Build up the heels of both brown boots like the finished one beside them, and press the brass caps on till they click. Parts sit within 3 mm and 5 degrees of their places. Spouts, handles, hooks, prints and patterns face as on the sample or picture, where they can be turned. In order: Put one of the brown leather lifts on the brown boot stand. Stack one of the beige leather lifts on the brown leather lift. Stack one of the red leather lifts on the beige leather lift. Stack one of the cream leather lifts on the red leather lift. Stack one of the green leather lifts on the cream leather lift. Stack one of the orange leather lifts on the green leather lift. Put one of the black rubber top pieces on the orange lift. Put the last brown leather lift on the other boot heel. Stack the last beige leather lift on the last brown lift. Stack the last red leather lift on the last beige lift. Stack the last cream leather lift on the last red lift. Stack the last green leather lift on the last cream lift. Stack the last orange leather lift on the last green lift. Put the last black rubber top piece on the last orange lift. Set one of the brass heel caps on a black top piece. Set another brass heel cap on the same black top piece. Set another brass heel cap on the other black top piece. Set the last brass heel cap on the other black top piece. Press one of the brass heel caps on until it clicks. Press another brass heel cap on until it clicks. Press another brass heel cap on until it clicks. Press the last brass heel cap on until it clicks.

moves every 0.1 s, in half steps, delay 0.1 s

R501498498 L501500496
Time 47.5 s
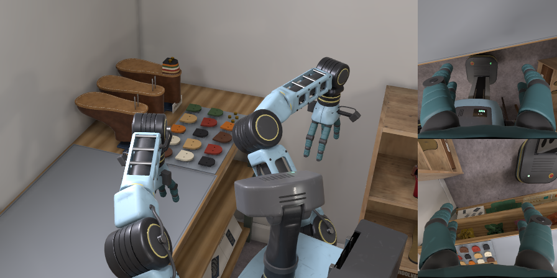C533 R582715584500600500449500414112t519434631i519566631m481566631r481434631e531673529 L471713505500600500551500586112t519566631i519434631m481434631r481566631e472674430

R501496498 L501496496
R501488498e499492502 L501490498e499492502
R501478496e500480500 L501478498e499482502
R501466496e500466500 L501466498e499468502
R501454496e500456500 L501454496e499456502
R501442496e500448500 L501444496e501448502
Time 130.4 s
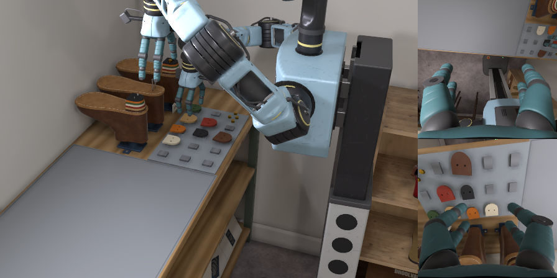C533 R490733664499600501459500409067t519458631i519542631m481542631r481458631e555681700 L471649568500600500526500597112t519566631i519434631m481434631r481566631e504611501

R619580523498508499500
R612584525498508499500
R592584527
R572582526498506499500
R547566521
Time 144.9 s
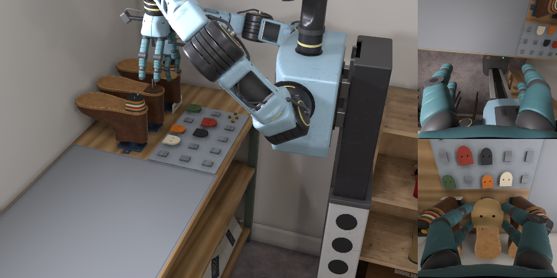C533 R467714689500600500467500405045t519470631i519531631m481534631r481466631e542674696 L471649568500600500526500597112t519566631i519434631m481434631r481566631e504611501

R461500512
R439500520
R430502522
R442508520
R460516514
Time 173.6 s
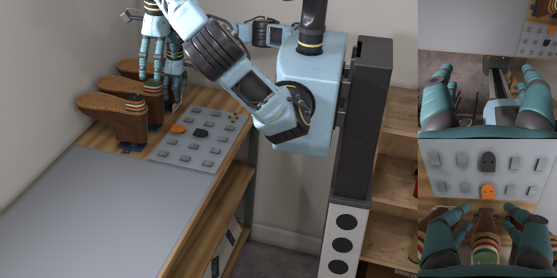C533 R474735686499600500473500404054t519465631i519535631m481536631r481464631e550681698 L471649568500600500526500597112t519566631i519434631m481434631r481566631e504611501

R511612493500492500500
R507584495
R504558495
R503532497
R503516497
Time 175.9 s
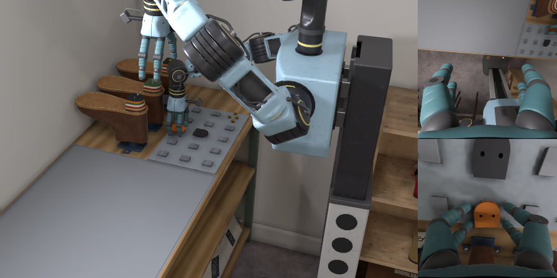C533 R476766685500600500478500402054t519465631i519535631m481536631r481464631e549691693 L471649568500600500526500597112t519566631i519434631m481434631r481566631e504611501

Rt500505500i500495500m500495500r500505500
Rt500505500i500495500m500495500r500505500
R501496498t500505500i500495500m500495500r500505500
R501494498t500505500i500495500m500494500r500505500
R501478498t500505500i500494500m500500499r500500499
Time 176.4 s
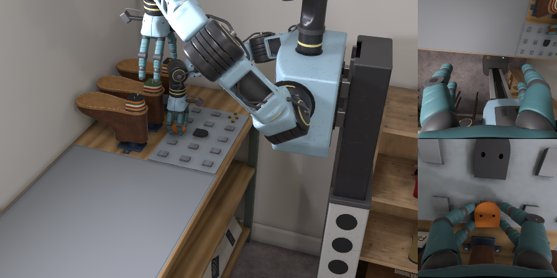C533 R476766685500600500478500402039t519473631i519528631m481530631r481470631e550691693 L471649568500600500526500597112t519566631i519434631m481434631r481566631e504611501

R501458498t500501500i500498499m500497499r500502499
R501430498500502500500t500504499i500493498m500491498r500508498
R498404499500504500500t500507498i500488497m500486497r500514498
R497384500500506500500i500490498m500488498r500512498
R496374502500508500500i500489497m500487497r500513497
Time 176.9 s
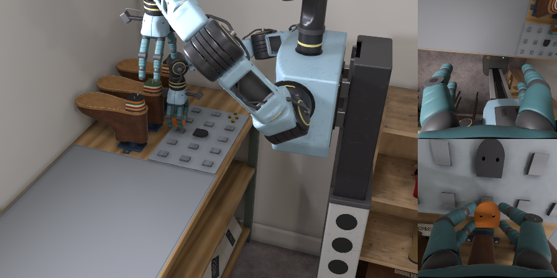C533 R476757685500600500477500403034t519475631i519525631m481529631r481471631e551688695 L471649568500600500526500597112t519566631i519434631m481434631r481566631e504611501

R496368502500510500500t499507498i500488497m500486497r500514497
R493366502500510500500t499508498m500485497r500515497
R489366504500510500500
R484370507501510498500
R474386510500508497500i500487496
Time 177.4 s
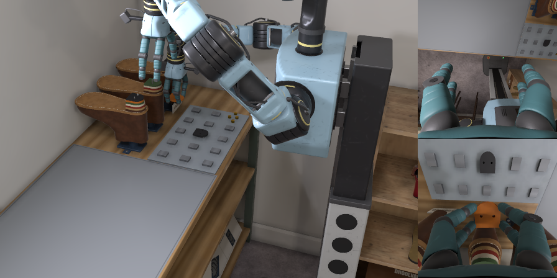C533 R474733686499600500471500404033t518476631i519525631m481529631r481472631e550681698 L471649568500600500526500597112t519566631i519434631m481434631r481566631e504611501

R467406512498506499500
R468436510500504500500
R474458507
R483478504
hold
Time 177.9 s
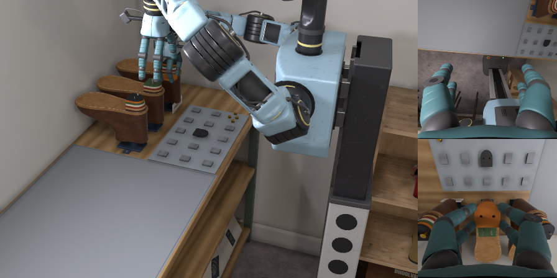C533 R468716688500600500467500405033t518476631i519525631m481529631r481472631e543676696 L471649568500600500526500597112t519566631i519434631m481434631r481566631e504611501

R498496499500500500500
R501498498
hold
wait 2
R482498506
R463500513
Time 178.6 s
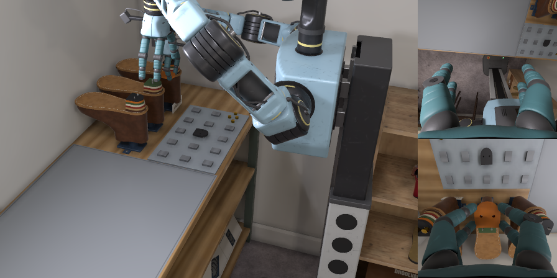C533 R467714689500600500467500405033t518476631i519525631m481529631r481472631e542675696 L471649568500600500526500597112t519566631i519434631m481434631r481566631e504611501

R441500521
R431502523
R441510518
R461518512502502501500
R481522505
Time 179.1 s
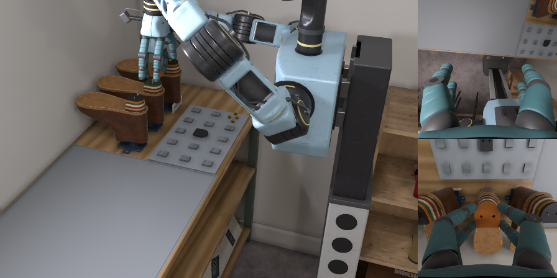C533 R456715693501600499467500405033t518476631i519525631m481529631r481471631e532673690 L470649568500600500526500597112t519566631i519434631m481434631r481566631e504611501

R493522502
R499522502
R501522498i499488497m499485496r499515496
R501522498
R501522498
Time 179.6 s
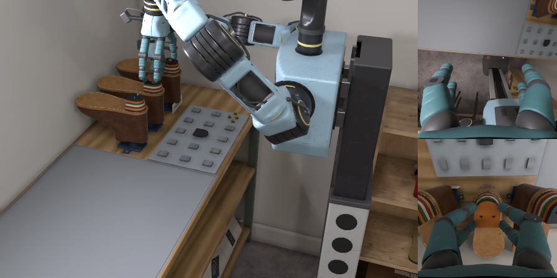C533 R454720693500600500467500406033t518476631i519525631m481529631r481472631e530674688 L471649568500600500526500597112t519566631i519434631m481434631r481566631e504611501

hold
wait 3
Rt500508498i499488497m499485497r499514497
hold
Rt500506499i499491498m499489498r499511498
R503500497t500502499i500497499m500496499r500504499
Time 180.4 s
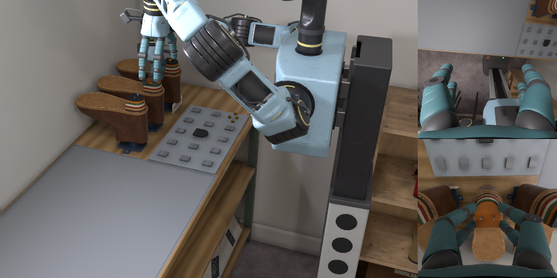C533 R454723694500600500467500406034t519475631i519525631m481529631r481471631e531675687 L471649568500600500526500597112t519566631i519434631m481434631r481566631e504611501

Rt500499500i500501500m500501500r500499500
Rt500497500i500503500m500503500r500497500
R504496498t500495500i500505500m500505500r500495500
R507480498t500492500i500508500m500506500r500493500
R515464494t500494500i500506500m500502500r500497500
R548462483
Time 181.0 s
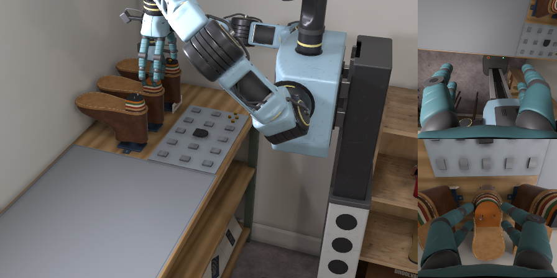C533 R455722693500600500467500406047t519468631i519532631m481534631r481465631e531675688 L471649568500600500526500597112t519566631i519434631m481434631r481566631e504611501

R584472471500498500500i500501500r500501500
R613498461
R625524459r500501500
R620556459
R610580461500498497500
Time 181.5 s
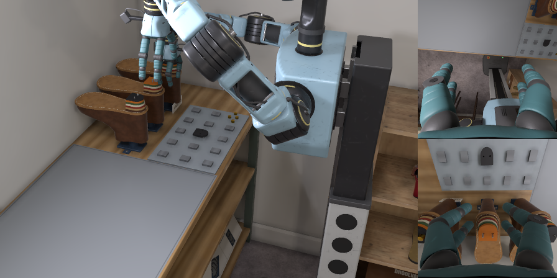C533 R471720688499600501467500405051t519466631i519533631m481534631r481466631e544677696 L471649568500600500526500597112t519566631i519434631m481434631r481566631e504611501

R599598465
R592608467
R585614469498496499500
R578616471
R563610477
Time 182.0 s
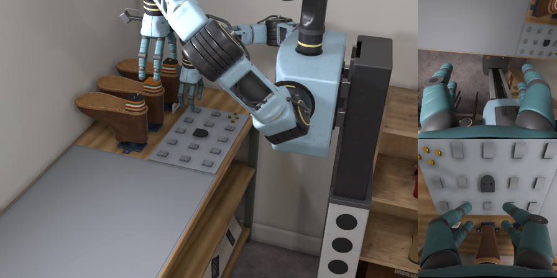C533 R489739682500600501469501405051t519466631i519533631m481534631r481466631e562680702 L471649568500600500526500597112t519566631i519434631m481434631r481566631e504611501

R548600483
R530578489
R516556493
R508532496
hold
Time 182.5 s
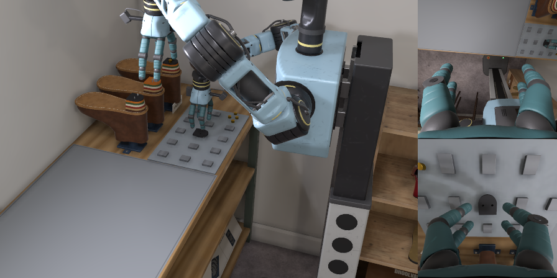C533 R496756679500600500469500405051t519466631i519533631m481534631r481466631e567683702 L471649568500600500526500597112t519566631i519434631m481434631r481566631e504611501

hold
hold
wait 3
R501514498e493500499
R501528498
R500540497
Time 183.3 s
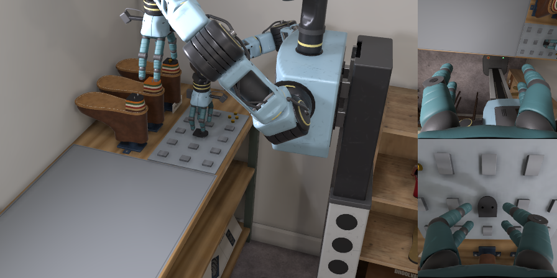C533 R497758679500600500469500405051t519466631i519533631m481534631r481466631e567684702 L471649568500600500526500597112t519566631i519434631m481434631r481566631e504611501

R500542497
R501536498
R501528498
hold
R503508497
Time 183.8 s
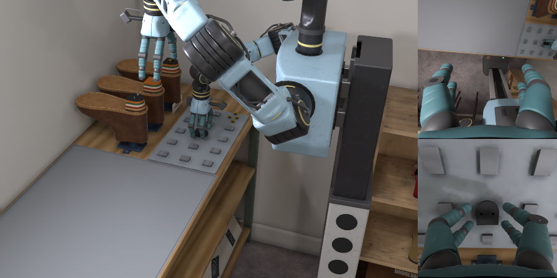C533 R497765679500600500469500405051t519466631i519533631m481534631r481466631e566686701 L471649568500600500526500597112t519566631i519434631m481434631r481566631e504611501

hold
hold
hold
Rt500505500i500495500m500495500r500505500
R501496498
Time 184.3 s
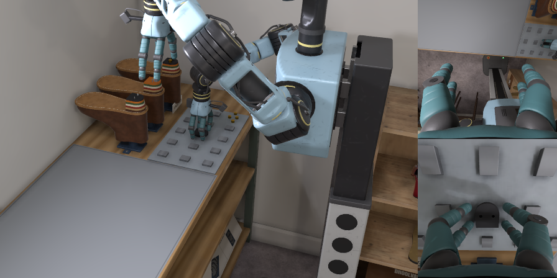C533 R497766679500600500469500405051t519467631i519533631m481534631r481466631e566686700 L471649568500600500526500597112t519566631i519434631m481434631r481566631e504611501

Rt500505500i500495500m500495500r500505500
Rt500505500i500495500m500494500r500505500
Rt500504500i500495500m500494500r500505500
R501494498t500505500i500495500m500499500r500501500
R500476500t500504500i500495500
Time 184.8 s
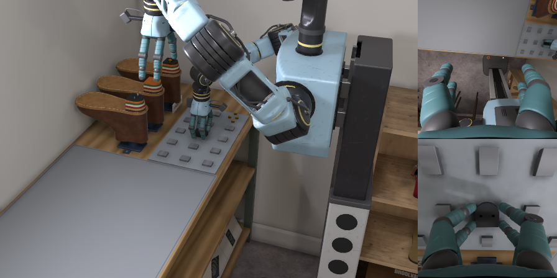C533 R497766679500600500469500405035t519474631i519526631m481528632r481471632e566686701 L471649568500600500526500597112t519566631i519434631m481434631r481566631e504611501

R497452500t500499500i500495500m500500499
R486420504t500502500i500496499m500493499r500506499
R471396510t500505498i500492497m500488497r500511497
R456378513500502500500t500510497i500488496m500484496r500516496
R445370516
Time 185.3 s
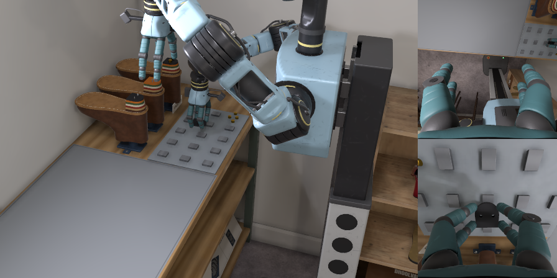C533 R494754680500600500469500405030t519476631i519523631m481527631r481472631e566683702 L471649568500600500526500597112t519566631i519434631m481434631r481566631e504611501

R441366518
R439366520500502500500t500507499
R434368520i500489497
R427376522500502500500
R423394524
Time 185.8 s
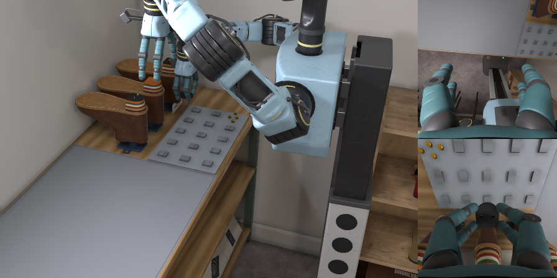C533 R482729684500600500468500405029t519478631i519522630m481526631r481474631e558679701 L471649568500600500526500597112t519566631i519434631m481434631r481566631e504611501

R423414524
R435442519
R452464514
R472482508
hold
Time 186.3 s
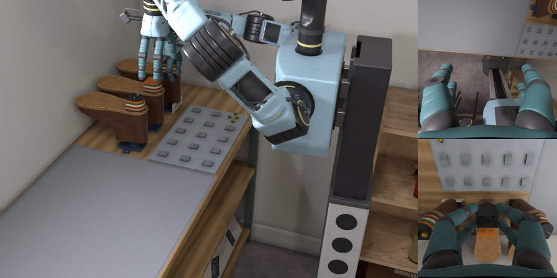C533 R468715688500600500468500405028t519478631i519522630m481526631r481474631e544676696 L471649568500600500526500597112t519566631i519434631m481434631r481566631e504611501

hold
hold
R501498498
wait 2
R485498503500502500500
R468498510
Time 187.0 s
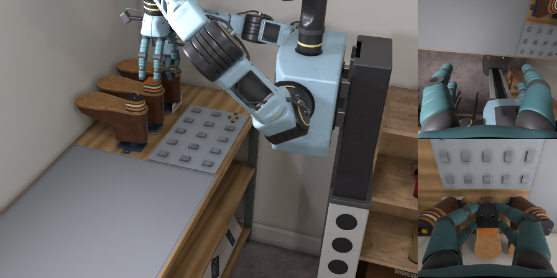C533 R467714689500600500468500405028t519478631i519522630m481526631r481474631e542675696 L471649568500600500526500597112t519566631i519434631m481434631r481566631e504611501

R448498516
R437500520500502500500
R441506518
R453512516502502501500
R472516508
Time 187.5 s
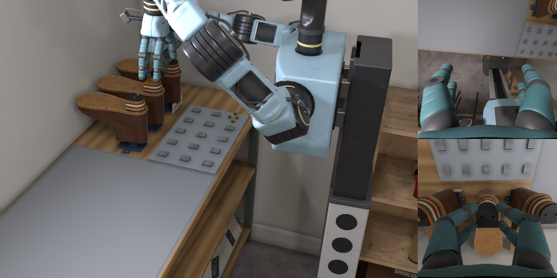C533 R457715692501600499466500406028t519478631i519522630m481526631r481474631e533673690 L471649568500600500526500597112t519566631i519434631m481434631r481566631e504611501

R489518504
R496520502
R500520500
R501520498
R503518497
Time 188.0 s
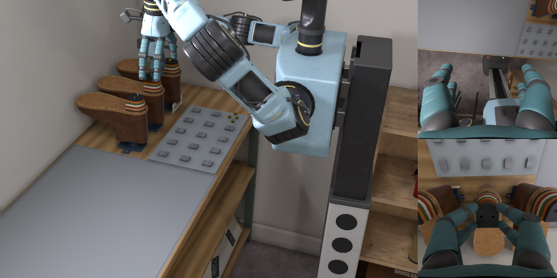C533 R454719693500600500466500406028t519478631i519522630m481526631r481474631e530674687 L471649568500600500526500597112t519566631i519434631m481434631r481566631e504611501

R503512497
hold
hold
hold
Rr500513497
Rt500500501i500497501m500494500r500506500
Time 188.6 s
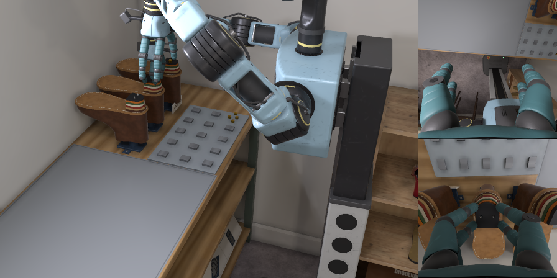C533 R454721693500600500466500406028t519478631i519522630m481526631r481474631e531675687 L471649568500600500526500597112t519566631i519434631m481434631r481566631e504611501

Rt500484504i500511504m500511504r500489504
Rt500471503i500530503m500524503r500476503
Rt500462499i500537500m500537499r500463499
Ri500529498m500530497
Rt500485496i500520496m500519496
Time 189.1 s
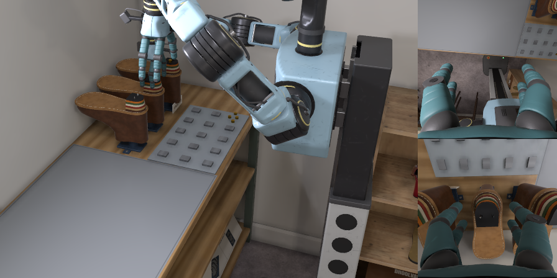C533 R454721693500600500466500406092t519444634i519551634m481553634r481446634e530675687 L471649568500600500526500597112t519566631i519434631m481434631r481566631e504611501

Rt500494498
hold
R503496500t500505500i500495499m500495499r500504499
R506482499t500513500i500488500m500488500r500511499
R513466500500498500500t500512500i500488500m500488500
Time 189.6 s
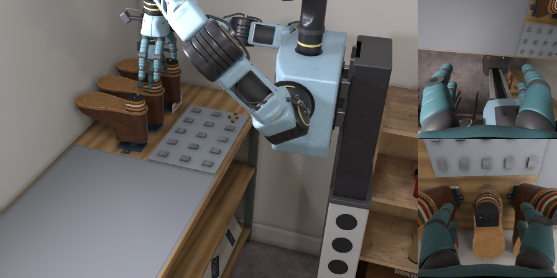C533 R454721693500600500466500406108t519438631i519561631m481562631r481437632e531675687 L471649568500600500526500597112t519566631i519434631m481434631r481566631e504611501

R537464499500490500500t500511500i500488500m500488500r500511500
R567470501500480500500t500512498i500489499m500488500r500511500
R591486503500472500500t500512493i500488493m500488494r500512496
R603496505500468500500t500514486i500487487m500488488r500511491
R607510509498468499500t500515483i500484482m500483482r500515484
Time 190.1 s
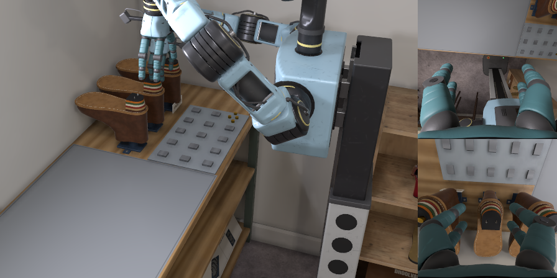C533 R464716694499600500475500403068t519459627i519542628m481543629r481455630e538674693 L471649568500600500526500597112t519566631i519434631m481434631r481566631e504611501

R606522513500466497500t500512487i500487486m500486485r500515484
R601534519500466497500t500509491i500490490m500490489r500512487
R596546522500464497500t500509496i500491494m500492493r500509491
R592554527498464499500t500509498i500492496m500492496r500508495
R588558529498464499500t500504499i500492498m500492498r500509497
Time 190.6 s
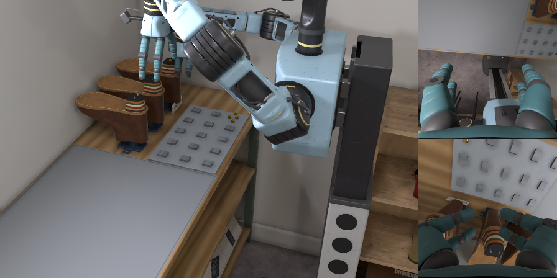C533 R483721697500600501498501400031t519477610i519524610m481525610r481474611e557675702 L471649568500600500526500597112t519566631i519434631m481434631r481566631e504611501

R585558532500466500500t500503499i500495499r500503499
R584560531500466500500i500499499m500499499r500501499
R584560531501466498500t500504499i500497498m500497498r500503498
R584560531501466498500t500501499i500498499m500498499r500502499
R584560531501466498500t500502499i500496498m500496498r500504498
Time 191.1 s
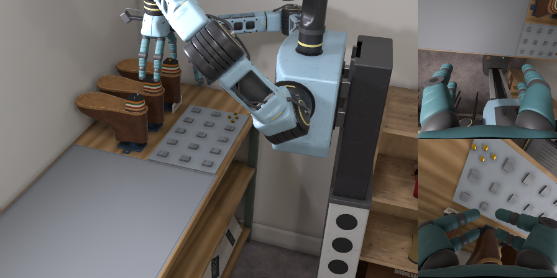C533 R499733704500600500521500402019t519483608i519518608m481518608r481480608e574671705 L471649568500600500526500597112t519566631i519434631m481434631r481566631e504611501

R584560531500466500500t500499501i500500501m500500501r500501501
R582560532500466500500
R582558532500466500500
R582560532500466500500i500501501
R582560532500466500500
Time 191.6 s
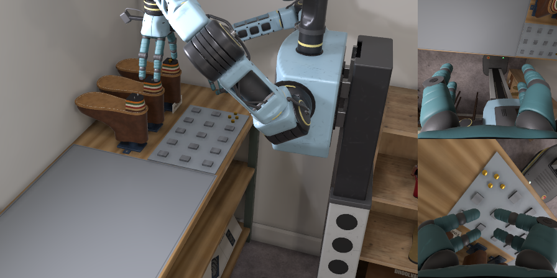C533 R515745710500600500543500410019t519482609i519517609m481517609r481482609e586664705 L471649568500600500526500597112t519566631i519434631m481434631r481566631e504611501

R578564534500464500500
R571566536501464498500
R560570537501466498500
R547568537500468500500
R534558531500476500500
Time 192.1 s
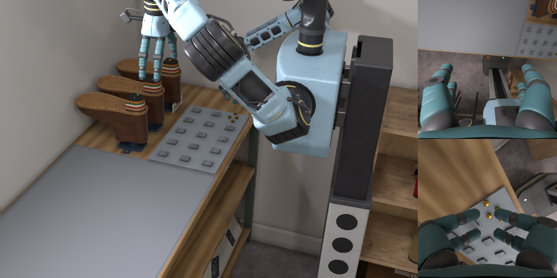C533 R529759717500600500563500422019t519482609i519518609m481518609r481482609e591660704 L471649568500600500526500597112t519566631i519434631m481434631r481566631e504611501

R522542524502482501500
R511524515
hold
hold
hold
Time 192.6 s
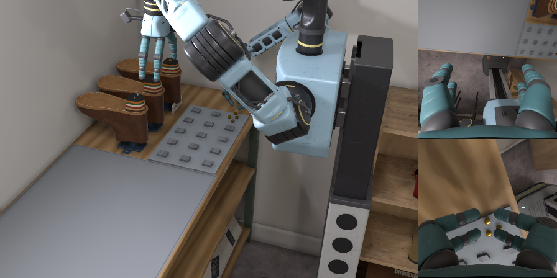C533 R532766721500600500570500429019t519482609i519518609m481518609r481482609e590662704 L471649568500600500526500597112t519566631i519434631m481434631r481566631e504611501

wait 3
R503510497
R504522498
R504532498
R503534500
R503530500
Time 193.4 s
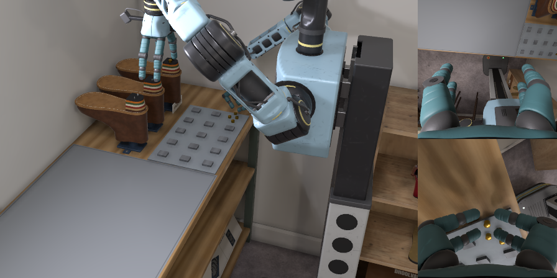C533 R532768721500600500570500429019t519482609i519518609m481518609r481482609e589664704 L471649568500600500526500597112t519566631i519434631m481434631r481566631e504611501

R501524498
hold
hold
hold
Rm500501501
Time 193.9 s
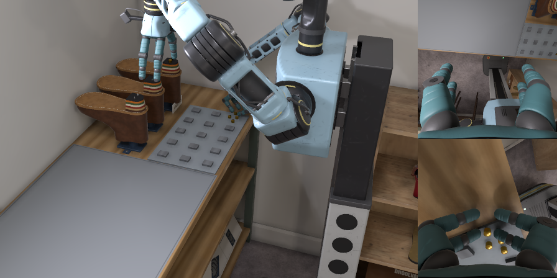C533 R532773721499600500570500429019t519482609i519518609m481517608r481482609e587667705 L471649568500600500526500597112t519566631i519434631m481434631r481566631e504611501

Rr500500501
hold
Rt500505500i500495500m500496501r500504501
hold
Rt500505500i500495500m500496501r500504501
Rt500505500i500495500m500496501r500504501
Rt500505500i500495500m500496501r500504501
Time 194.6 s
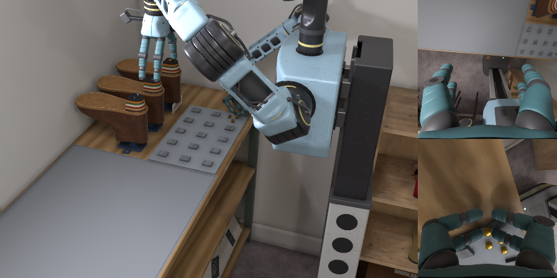C533 R532773721499600500570501429010t519487609i519513609m481514608r481486608e587667705 L471649568500600500526500597112t519566631i519434631m481434631r481566631e504611501

Rt500505500i500495500m500501501r500499501
Rt500505500i500495500r500499500
Rt500503500i500497500m500499500r500501500
R503500497t500499499i500500499m500498500r500502500
R503488497t500499499
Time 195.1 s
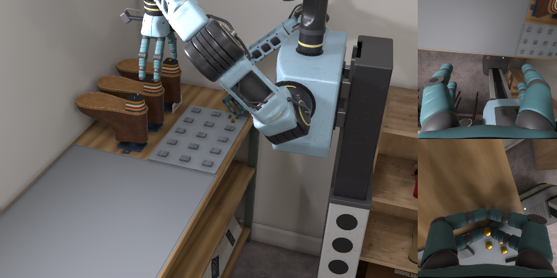C533 R532773721499600500570501429000t519494610i519507610m481513608r481487608e587667705 L471649568500600500526500597112t519566631i519434631m481434631r481566631e504611501

R501474496
R495454491r500502499
R487438479
R467430455
R450426432500502500500
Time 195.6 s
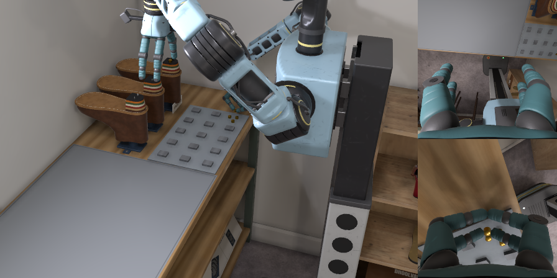C533 R532768720499600500570501429000t519493609i519508608m481513609r481487609e589663704 L471649568500600500526500597112t519566631i519434631m481434631r481566631e504611501

R435424415
R427424406498504499500
R424424403
R424424400500504500500
R424422400
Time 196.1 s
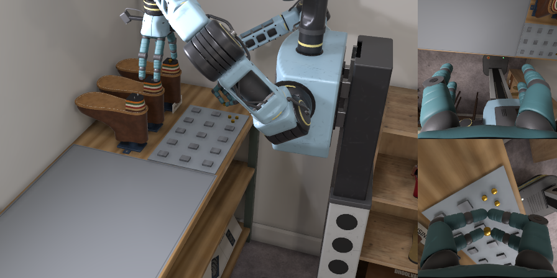C533 R520753705500600500569500428000t519493609i519508608m481513609r481487609e588663705 L471649568500600500526500597112t519566631i519434631m481434631r481566631e504611501

R424422400500504500500
R424422400e433540502
R426424402
R424422400500502500500
R424424400500504500500
